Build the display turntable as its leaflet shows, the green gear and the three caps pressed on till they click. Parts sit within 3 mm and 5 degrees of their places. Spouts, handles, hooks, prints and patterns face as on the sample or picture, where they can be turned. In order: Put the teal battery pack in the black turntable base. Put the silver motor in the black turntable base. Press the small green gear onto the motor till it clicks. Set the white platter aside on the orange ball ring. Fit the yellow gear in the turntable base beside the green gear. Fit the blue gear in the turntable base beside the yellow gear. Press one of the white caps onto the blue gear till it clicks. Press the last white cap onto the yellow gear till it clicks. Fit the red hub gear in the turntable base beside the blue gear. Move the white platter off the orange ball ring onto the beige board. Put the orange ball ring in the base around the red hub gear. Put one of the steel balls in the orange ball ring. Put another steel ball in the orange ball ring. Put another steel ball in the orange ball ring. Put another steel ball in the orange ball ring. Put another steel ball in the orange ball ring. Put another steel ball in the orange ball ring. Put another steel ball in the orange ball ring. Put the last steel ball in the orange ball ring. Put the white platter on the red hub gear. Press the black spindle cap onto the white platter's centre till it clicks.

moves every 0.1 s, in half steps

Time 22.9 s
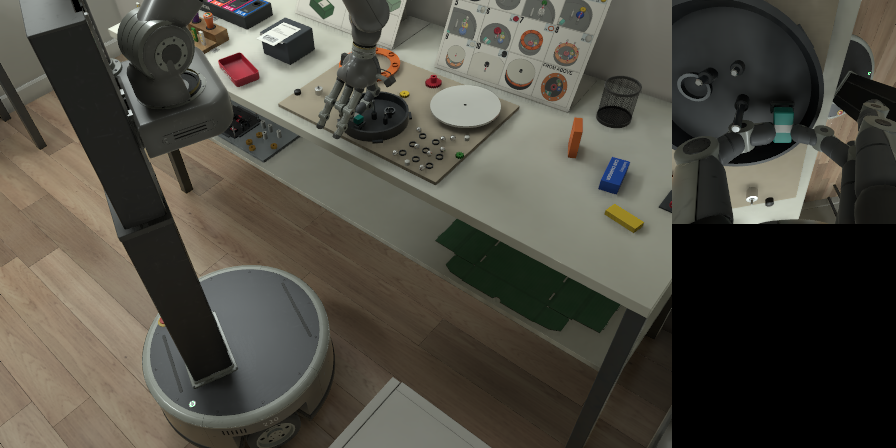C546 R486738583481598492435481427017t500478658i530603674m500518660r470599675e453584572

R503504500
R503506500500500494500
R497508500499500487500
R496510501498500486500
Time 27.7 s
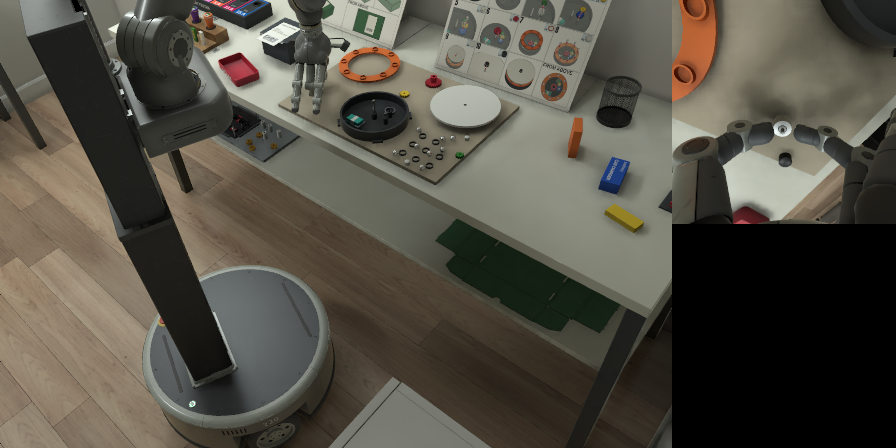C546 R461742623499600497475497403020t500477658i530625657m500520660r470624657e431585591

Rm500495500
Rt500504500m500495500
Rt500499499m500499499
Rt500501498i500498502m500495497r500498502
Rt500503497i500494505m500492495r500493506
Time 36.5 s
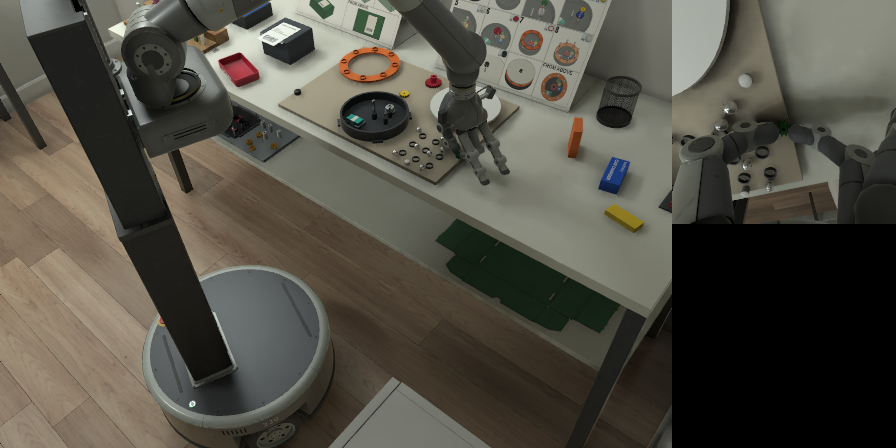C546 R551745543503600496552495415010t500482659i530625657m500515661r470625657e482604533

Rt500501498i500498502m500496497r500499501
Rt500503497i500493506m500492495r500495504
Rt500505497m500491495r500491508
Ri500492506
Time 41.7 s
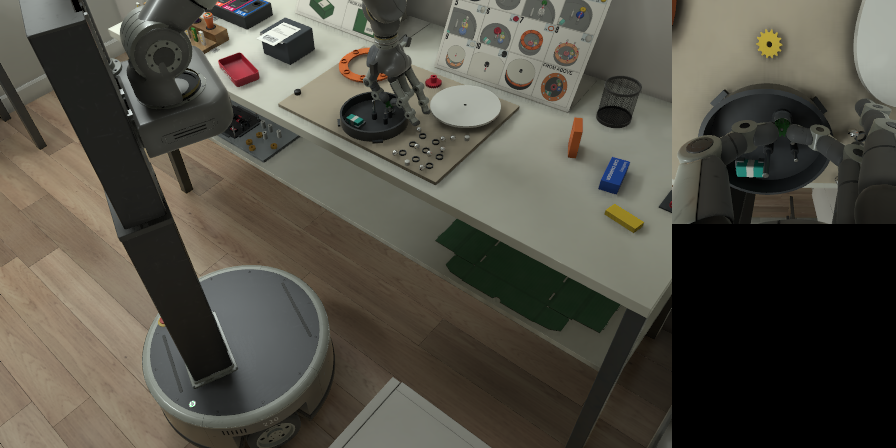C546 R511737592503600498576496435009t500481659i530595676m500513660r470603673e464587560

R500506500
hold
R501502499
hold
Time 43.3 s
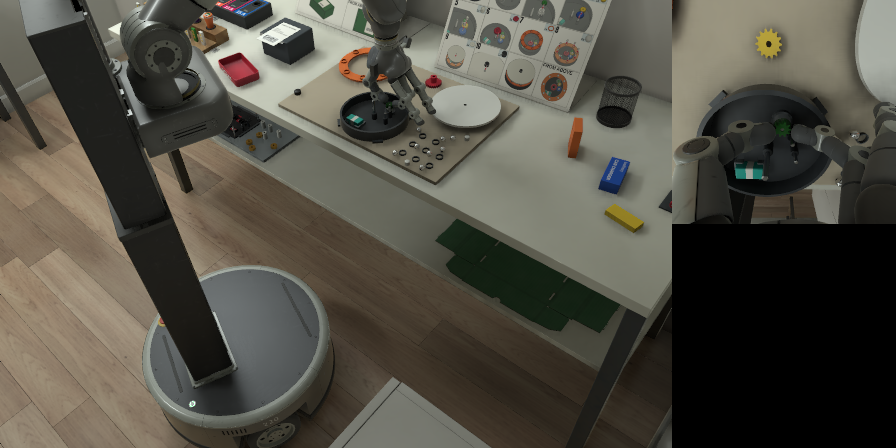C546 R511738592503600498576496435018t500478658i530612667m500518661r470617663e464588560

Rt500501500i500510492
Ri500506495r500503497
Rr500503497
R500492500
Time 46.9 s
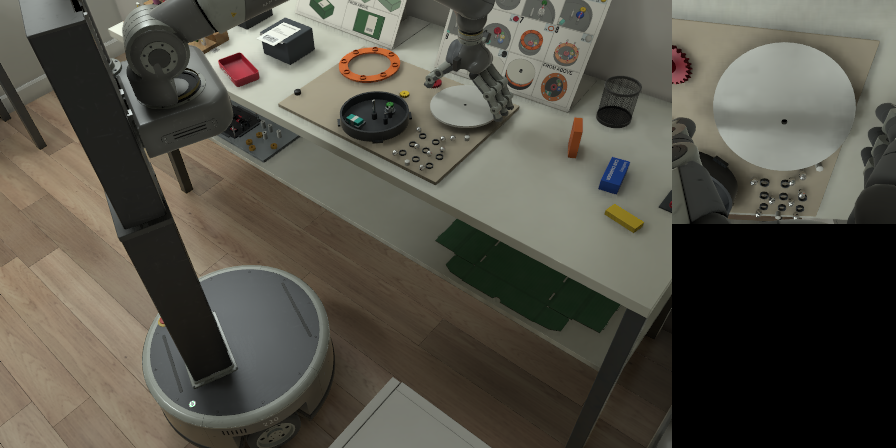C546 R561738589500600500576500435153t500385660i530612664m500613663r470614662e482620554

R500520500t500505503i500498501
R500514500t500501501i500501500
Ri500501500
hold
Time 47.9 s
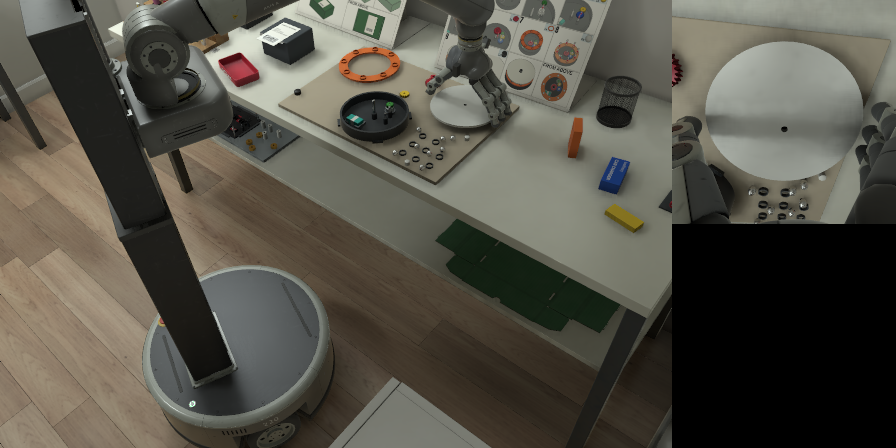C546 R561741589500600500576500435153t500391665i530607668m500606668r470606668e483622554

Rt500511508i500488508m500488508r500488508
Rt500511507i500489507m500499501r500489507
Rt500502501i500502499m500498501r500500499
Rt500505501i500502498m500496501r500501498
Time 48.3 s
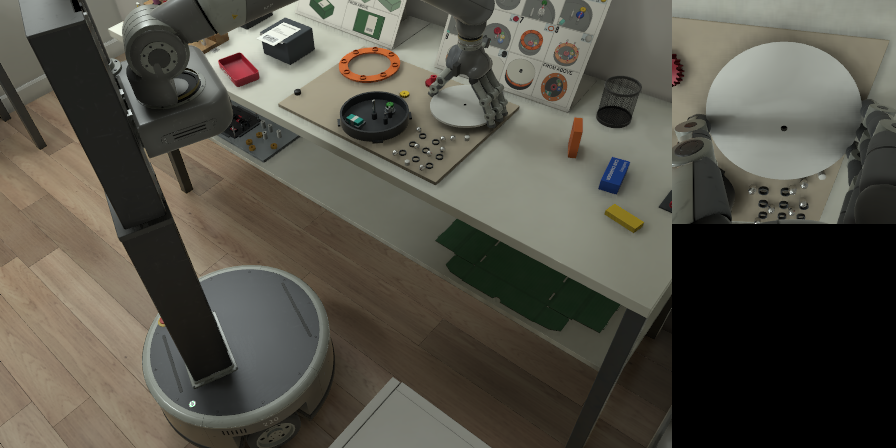C546 R561740589500600500576500435153t500398670i530598674m500602672r470598675e483622554

Rt500507502i500499499m500493503r500499499
R500496500t500507503r500497501
R499488499t500507504i500497501m500491504r500496502
R494476506e499482496
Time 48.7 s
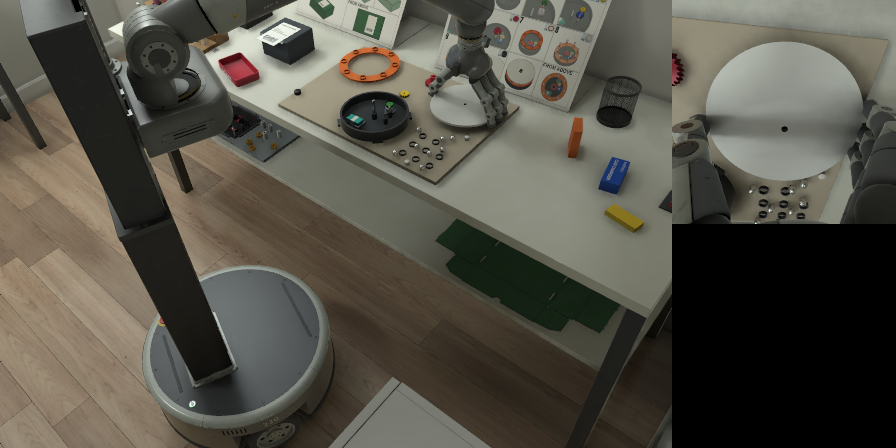C546 R561740589500600500576500435153t500398670i530599673m500602672r470598673e483621554

R485468514m500492504
R474470528
R461480543
R449492554
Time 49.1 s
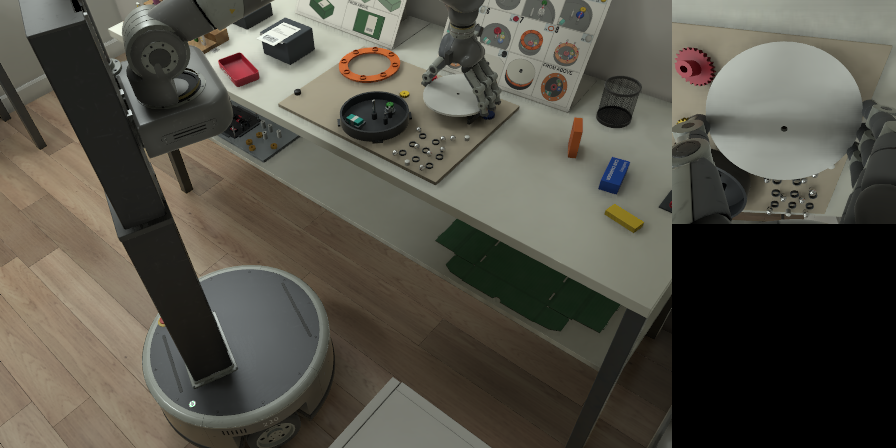C546 R555734595500600500576500435153t500398670i530598673m500601672r470597673e480614556

R442498561
R439498563
R437498565
R436498566
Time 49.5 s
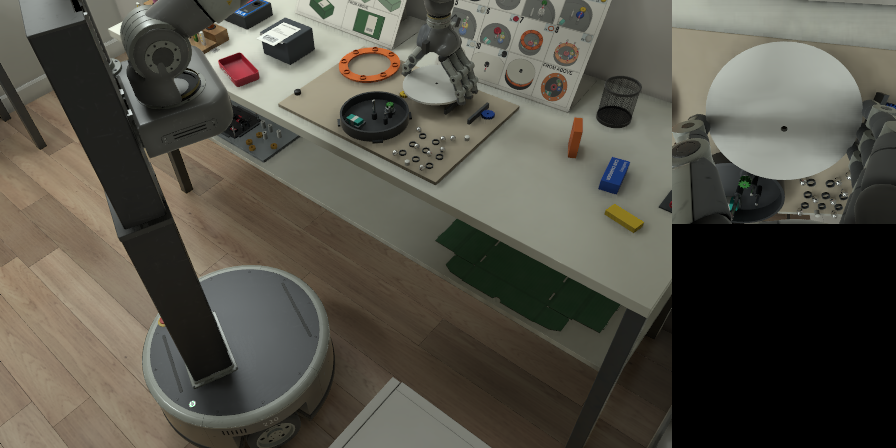C546 R542734609501600500576500435153t500398670i530598673m500601672r470597673e474608563

R435500565
R437500565
R437500565e478492532
R437500565
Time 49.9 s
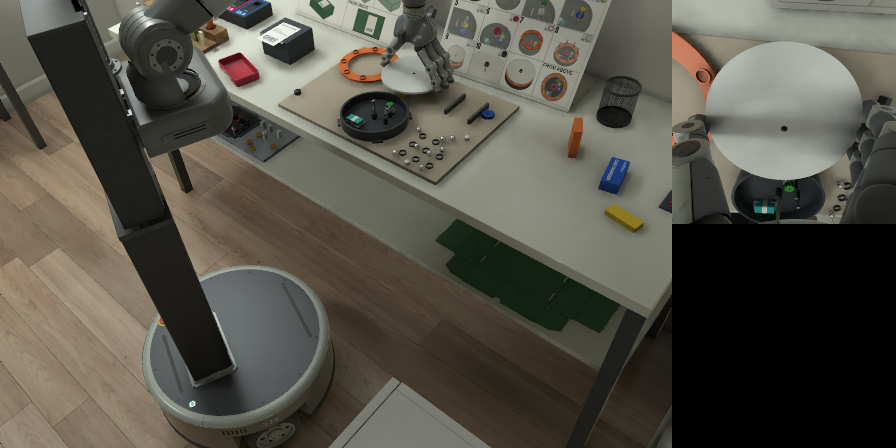C546 R529734622501600500576500435153t500398670i530598673m500601672r470597673e468605571

R437498565
R436498566t500506503i500498501r500497502
R437498565
R437500565
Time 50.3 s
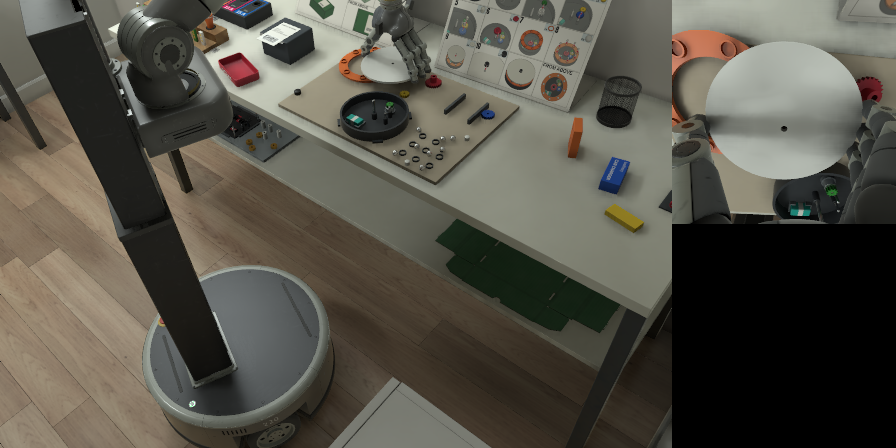C546 R514734638501600500576500435153t500398670i530598673m500601672r470597674e462604580

R437500565501502501500
R442504561
R452506551
R464508537
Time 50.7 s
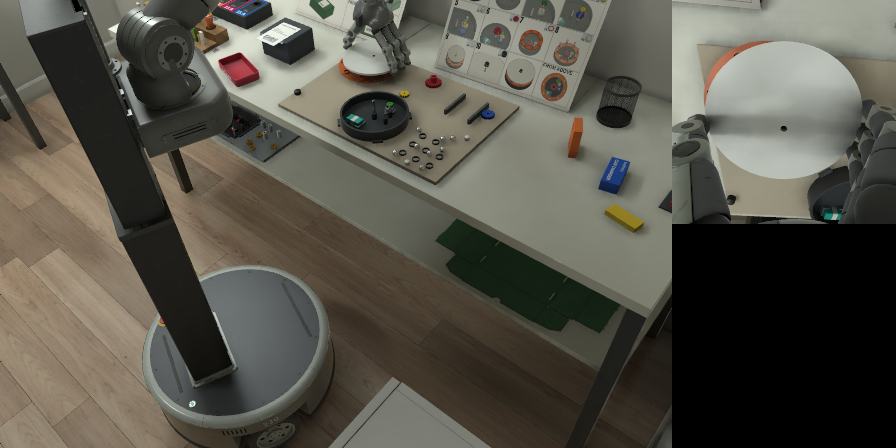C546 R501735651500600500576500435153t500397670i530598673m500601672r470597674e455605588

R477508522
R488506511
hold
R499498501
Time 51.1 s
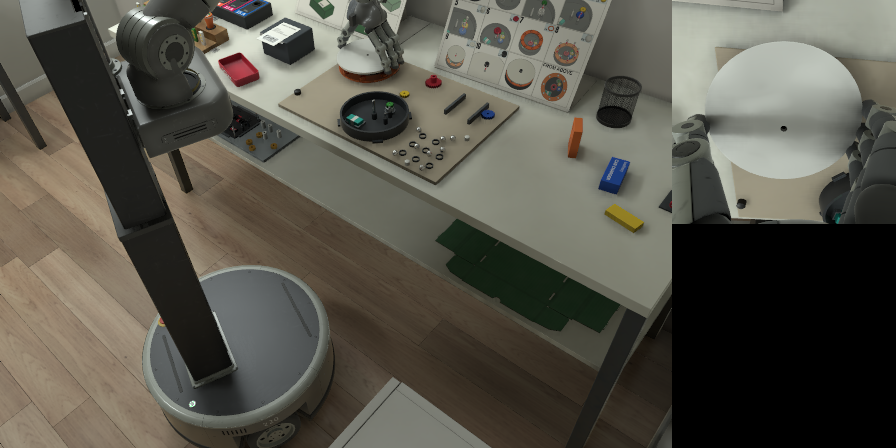C546 R498736654500600500576500435153t500397670i530598673m500601672r470597674e453606590

R500498500i500497501r500496501
hold
hold
R501502499
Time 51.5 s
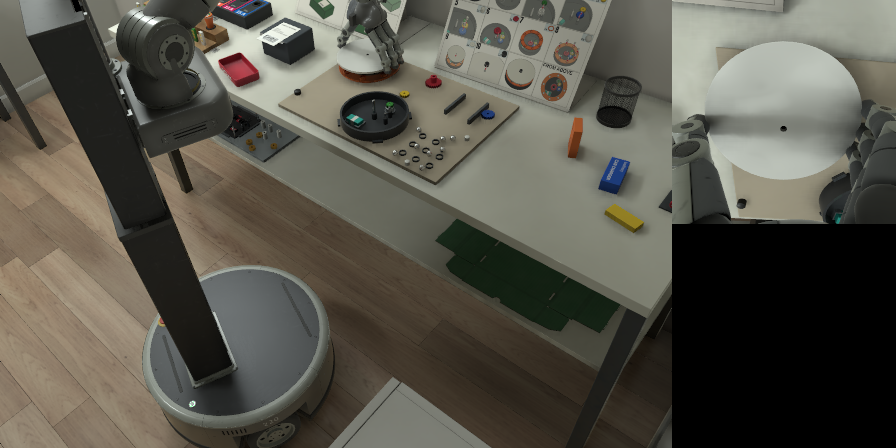C546 R498736655500600501576500435153t500397669i530597673m500601672r470596674e453606590

R501506499
R501508499
R500508500
R500508500
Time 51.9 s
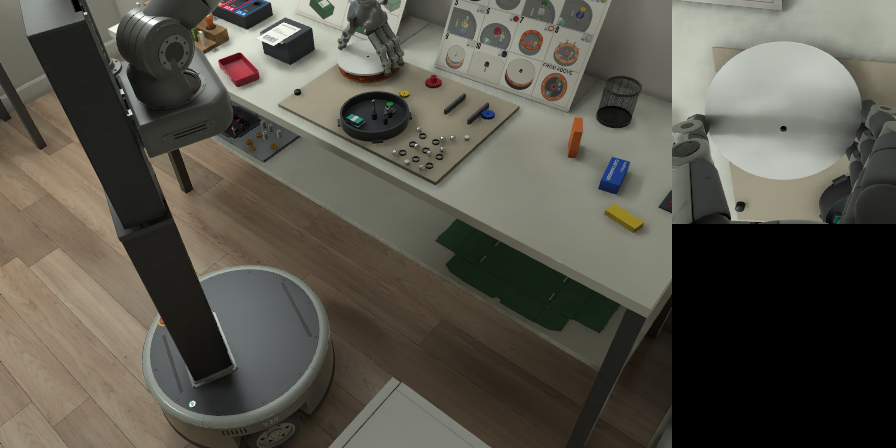C546 R498738654500600501576500435153t500397669i530597673m500601672r470596674e454608590

R500510500
R500512500m500494503
R499510499
R499508499
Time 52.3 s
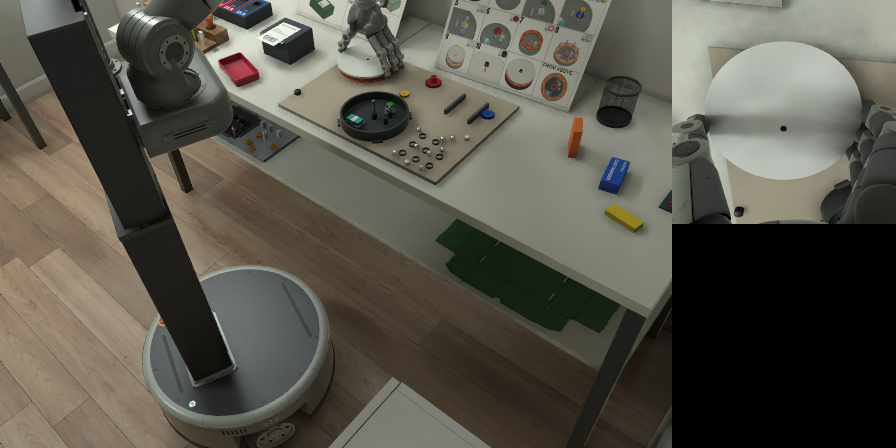C546 R498740654500600500576500435153t500397669i530597673m500601672r470596674e454609591

hold
R500502500
R500502500500500500500
hold
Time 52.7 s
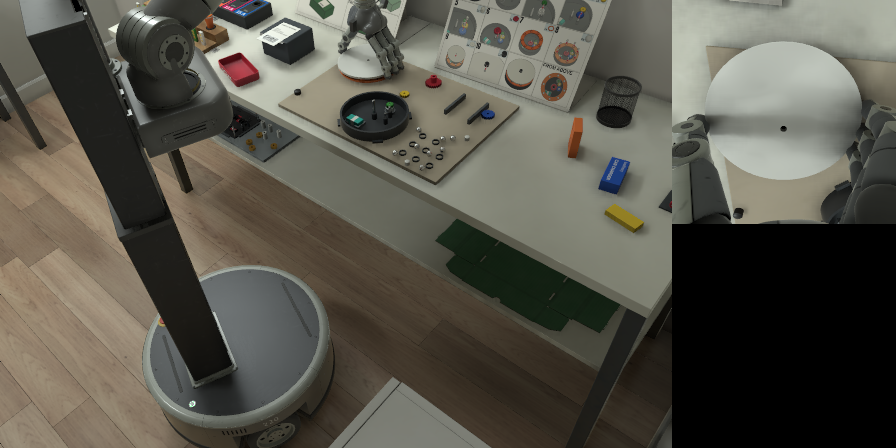C546 R498741654500600500576500435153t500397669i530597673m500601672r470597674e454610591

hold
Rt500503502i500499501m500497501r500498501
Rt500501500i500499500m500500501r500499500
Rt500499499i500502499m500502499r500502499
Rt500497498i500503498m500503498r500503498
Rt500496497i500504497m500503497r500504497
Rt500492494i500508494m500508493r500508494
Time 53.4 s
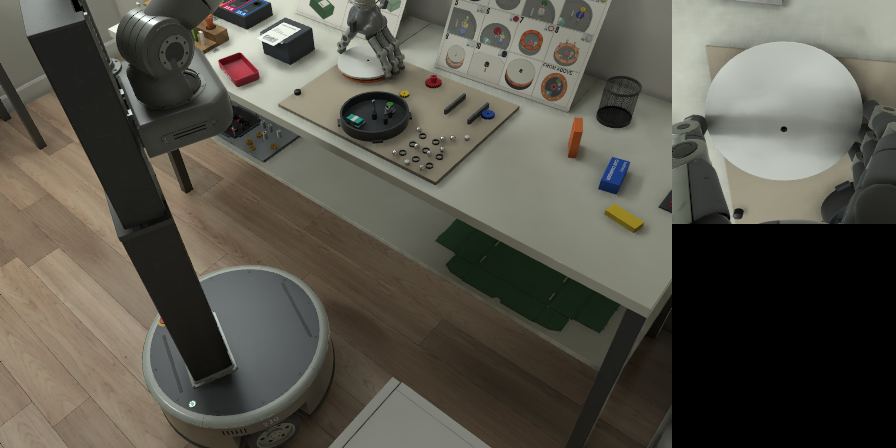C546 R498741654500600500576500435153t500394667i530600671m500604670r470600671e454610591

Rt500494495i500508495m500507494r500509494
Ri500507496m500505496r500508495
Rt500497498i500505497r500505497
hold
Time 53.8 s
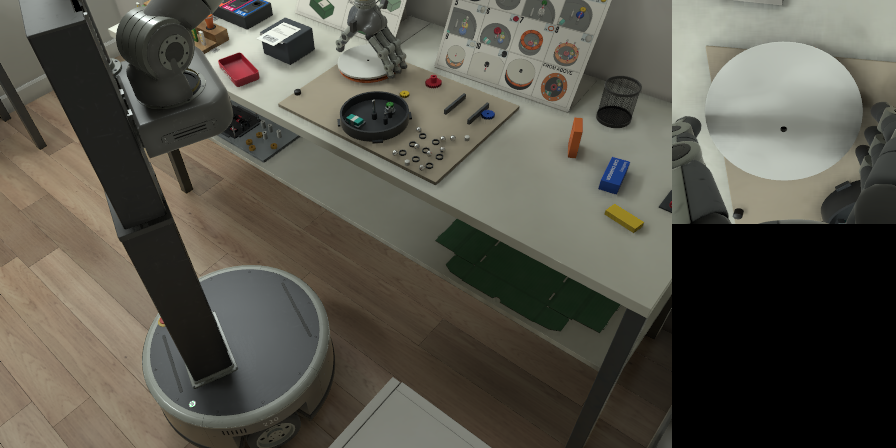C546 R498741654500600500576500435153t500388663i530609666m500610665r470609666e454610591

R500494500r500502499
R500486500e504492493
R500472500
R500454500
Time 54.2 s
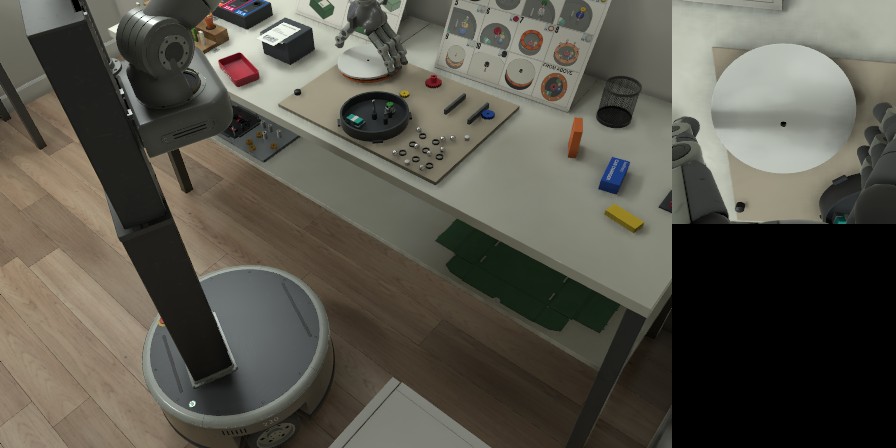C546 R498736654500600500576500435153t500387662i530610665m500610665r470610665e454607590

R500440500
R500436500
R500448497
R500466500
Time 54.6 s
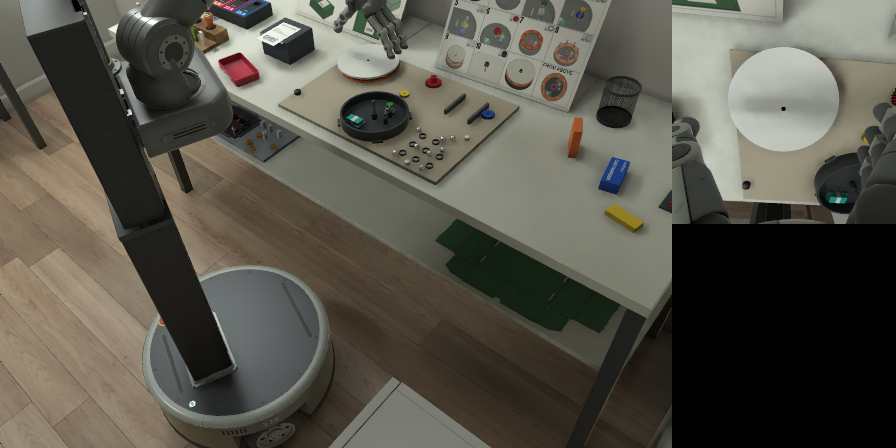C546 R498725654500600501576500435153t500387662i530610665m500610665r470610665e452599587

R500482500
hold
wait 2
Rt500501501i500501500m500499501r500501500
Rt500506505i500504499m500495504r500505498
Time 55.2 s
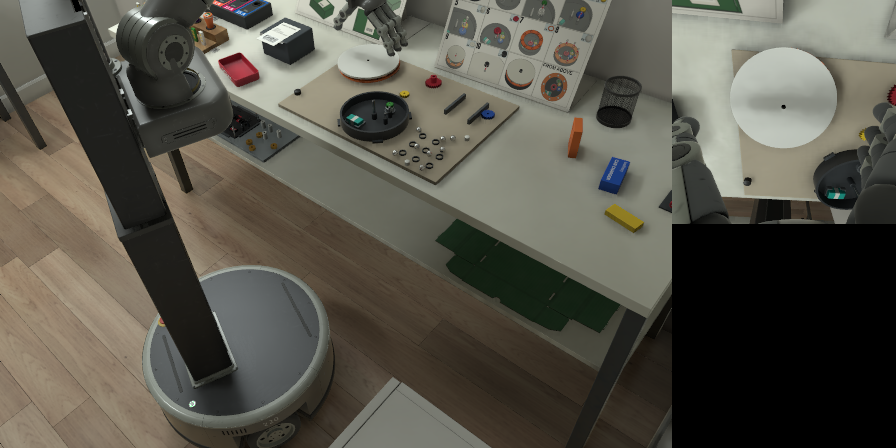C546 R498723654500600500576500435153t500388662i530610665m500610665r470610665e452598587

Rt500513509i500506498m500488509r500508496
Rt500517511i500512493m500483511r500508496
Rt500516510i500510494m500485510r500510494
Rm500490506
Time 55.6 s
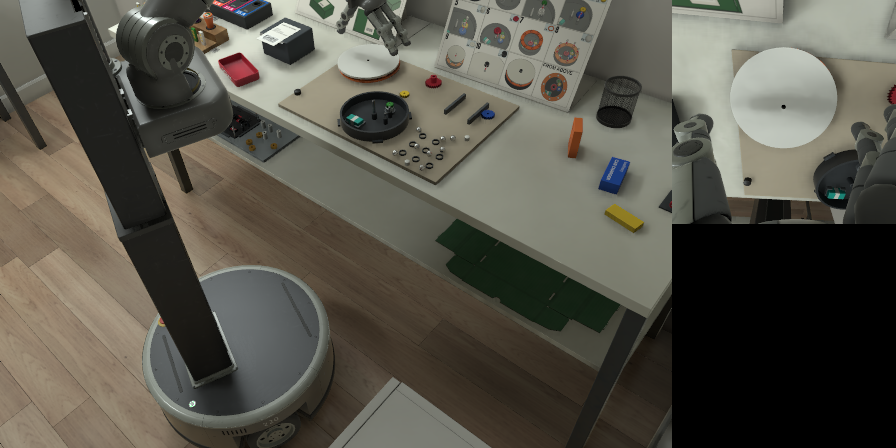C546 R498723654500600500576500435153t500399671i530619661m500598674r470619661e452598587

hold
Ri500501499
hold
R501500499t500509500m500491500
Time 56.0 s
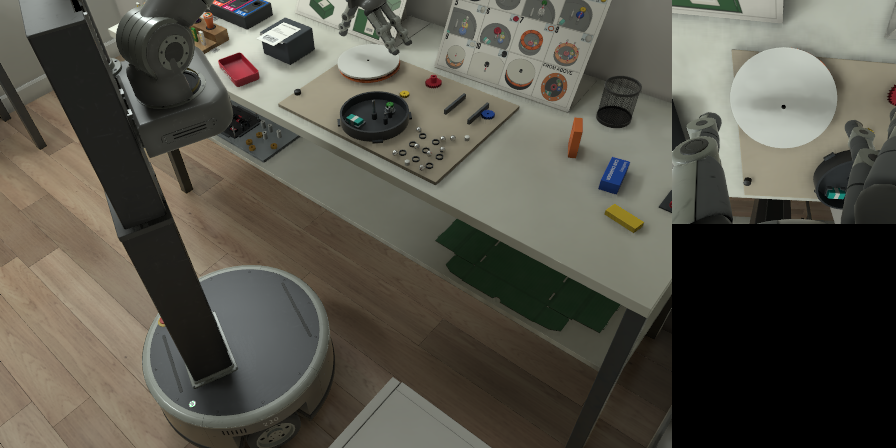C546 R498723654500600500576500435153t500407676i530624657m500591678r470625657e452598587

R503500494t500512500m500488500
R507500485499498499500t500511500m500489500
R513498476499496499500t500509499m500490499
R518498469499496499500t500508499m500489499
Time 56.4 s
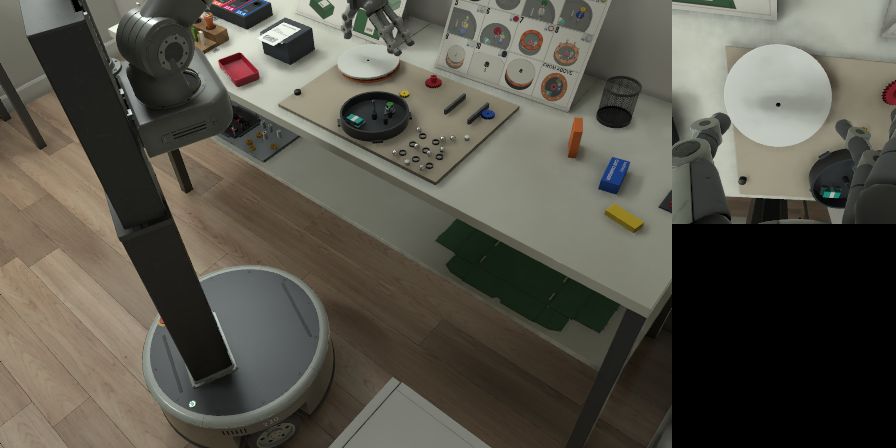C546 R500723652501600500577499436134t500420676i530624657m500577679r470625657e452597585

R522500462499496499500t500507500m500489500
R524500458497496497500t500507500m500488500
R522500457497496497500t500507500m500488500
R524500458499496499500t500507500m500488500
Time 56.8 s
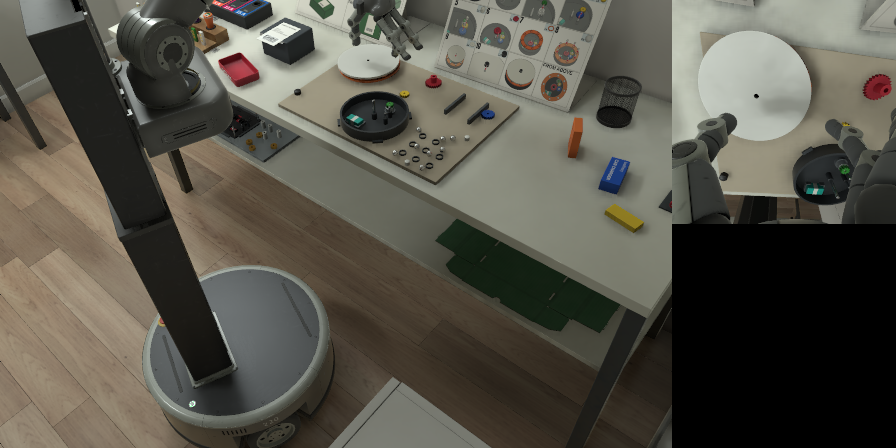C546 R505723643503600498579497438111t500428676i530624657m500562678r470625657e454594582

R525500457499494499500t500508500m500488500
R525500457497494497500t500508500m500488500
R524500455497496497500t500509500m500488496
R524500458497496497500t500509499m500488490
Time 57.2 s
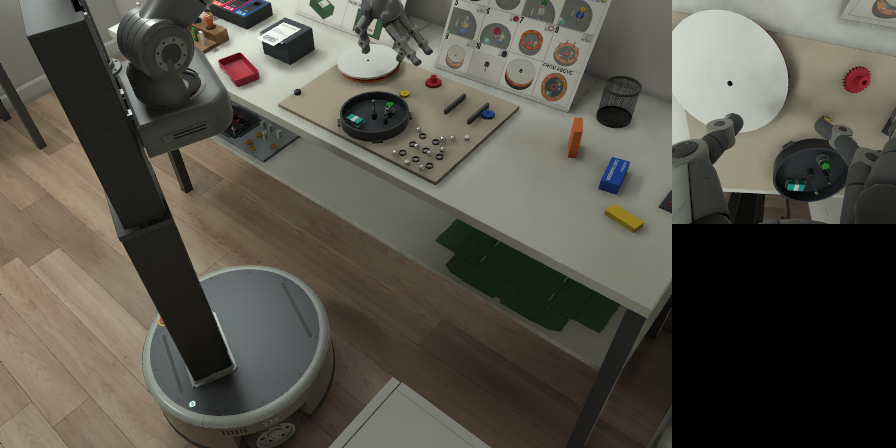C546 R510723633504600497581495442088t500437676i530624657m500548677r470625657e456592577

R525500457497496497500t500510500m500487484e513492476
R525506457499496499500t500510500m500489486
R524516455499494499500t500510500m500489491
R524532458497494497500t500511494m500490497
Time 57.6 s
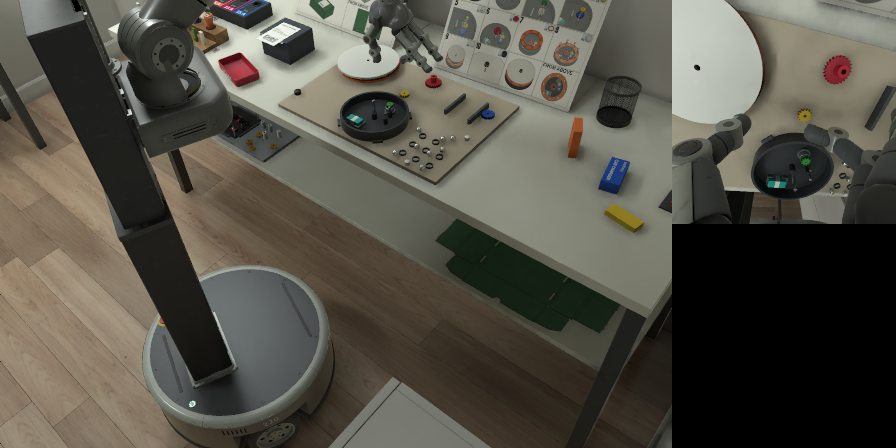C546 R516725624506600496583493445062t500447676i530624657m500532661r470625657e459591572

R524546458497496497500t500512489m500494499
R521552461497496497500t500512485m500495500
R519548465500496497500t500513486m500496500
R515540475t500510491m500497500
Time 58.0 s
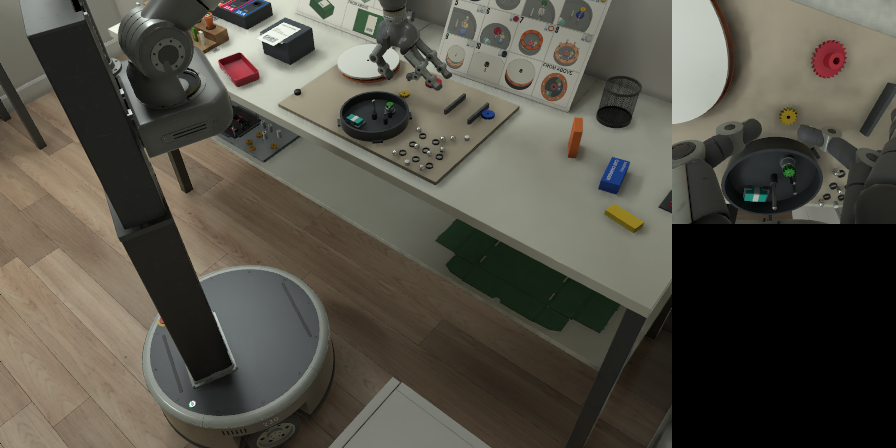C546 R521735615508600495585490448039t500463662i530624657m500525660r470625657e463596571

R509526483500498497500t500507496
R506514492t500505499
R500504497t500505501
Rt500504500m500499499
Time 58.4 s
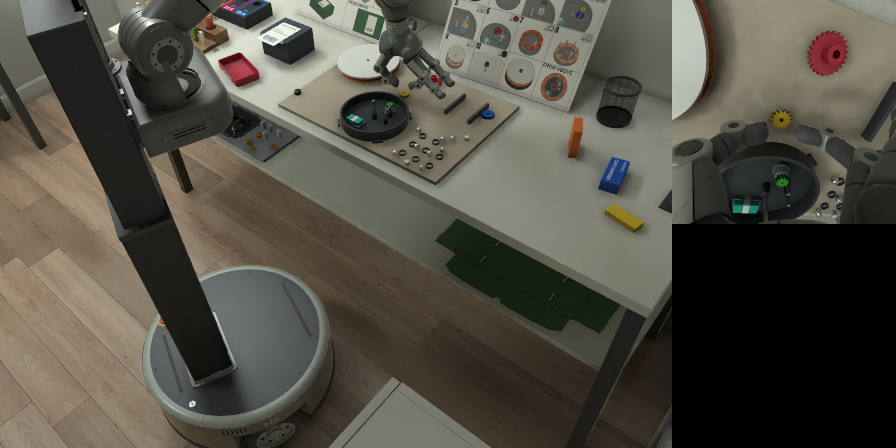C546 R522739613509599495585490449030t500471658i530624657m500524660r470625657e465598571

Rt500504499i500498503m500496498r500498501
Rt500500499i500500501m500499500r500499500
R500504500t500502499i500497503m500496499r500497502
R500514500t500501501i500501499m500502501r500502499
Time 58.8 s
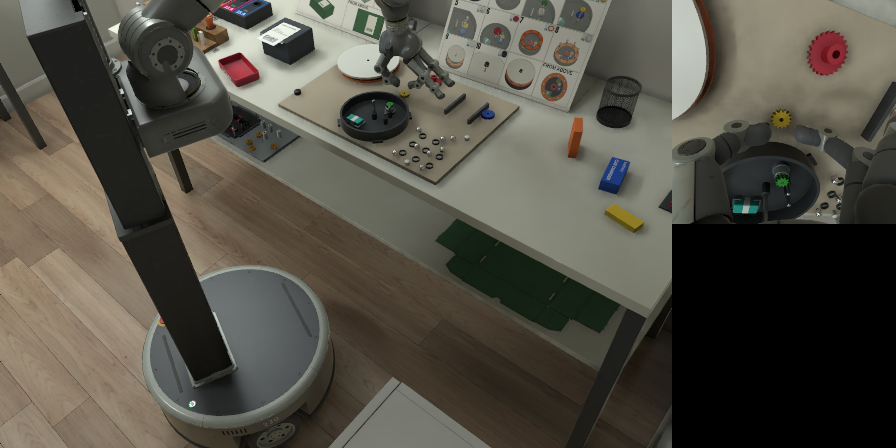C546 R522739613509599495585489449025t500473657i530624658m500521659r470623658e465598571

R500522500
R500522500i500505496
R500518500
R500514500i500503497
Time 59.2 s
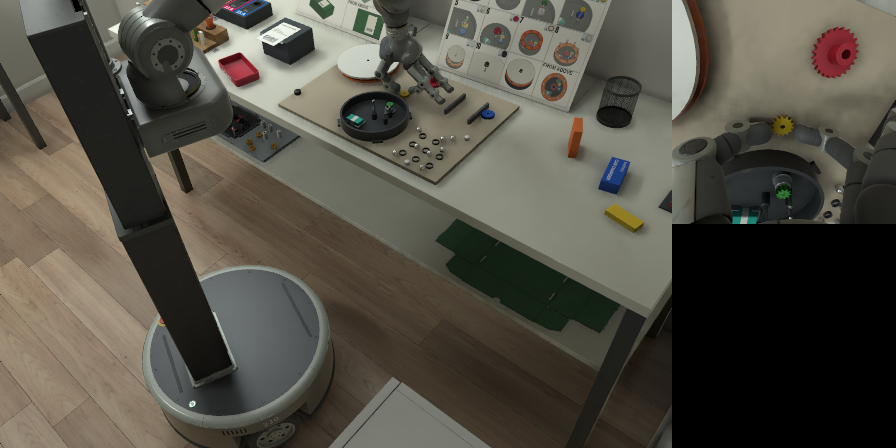C546 R522744613509599495585490449026t500474658i530624658m500523660r470625657e466602573

hold
R500502500
hold
hold
Rt500505500m500495500
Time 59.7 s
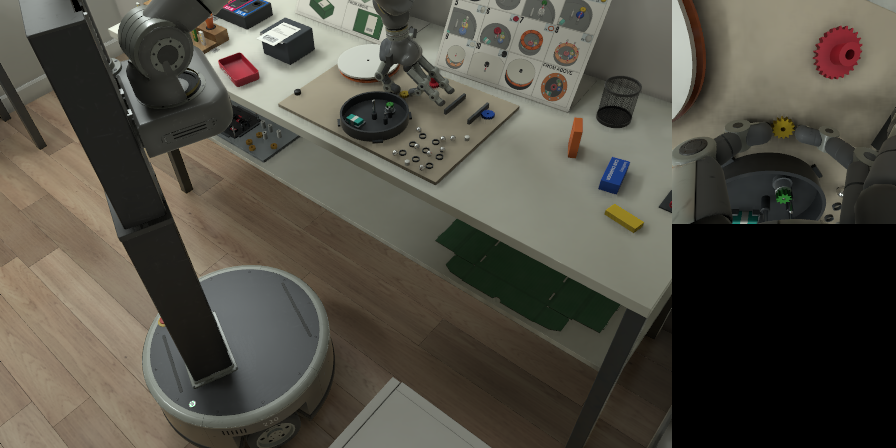C546 R522745613509599495585489449025t500474658i530625657m500523660r470625657e466602573

hold
Rt500505500
Rt500504500m500495500
Rt500498500m500499500
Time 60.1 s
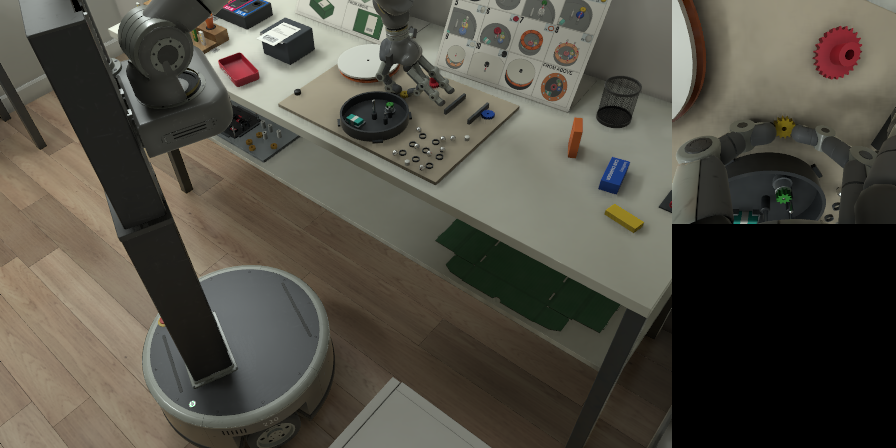C546 R522745613509599495585489449017t500479658i530625657m500519660r470625657e466602573

Rt500500499i500498502m500496498r500499501
Rt500502497i500493506m500492495r500495504
Rt500505497m500491495r500492507
R499494499i500492506r500492506
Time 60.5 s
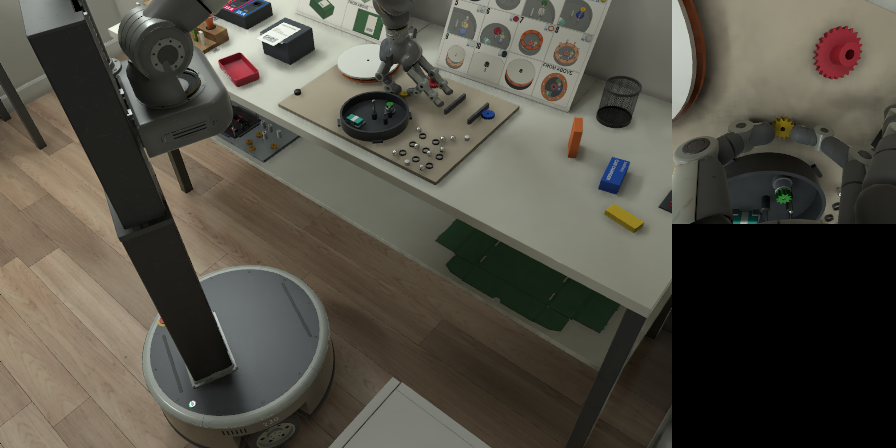C546 R522745613509599495585489449017t500478658i530619662m500518659r470620662e466602573

R499484499t500506497i500492506m500491496r500492506
R496466490i500492506r500492506
R489444474500498503500i500492505r500492505
R479436451500496503500i500492505r500492505
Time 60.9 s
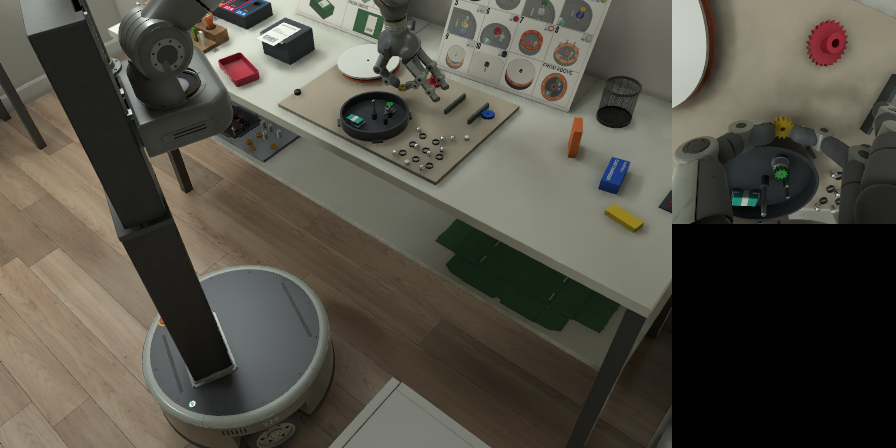C546 R521737610509599495586490449017t500478658i530611668m500518660r470611668e464596570

R467444427500496503500i500492505r500492505
R461470416501494504500i500492505r500492505
R463498417501494504500i500492505r500492504
R469516433501496504500e505484459
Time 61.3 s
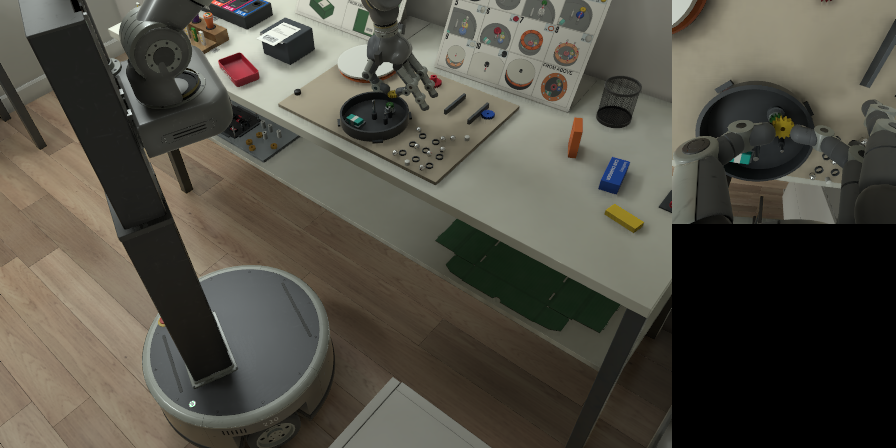C546 R512731591507600497588492453017t500478658i530600674m500518660r470600674e461583559

R480518456500496503500e509496472
R491512476r500496502
hold
R499502499
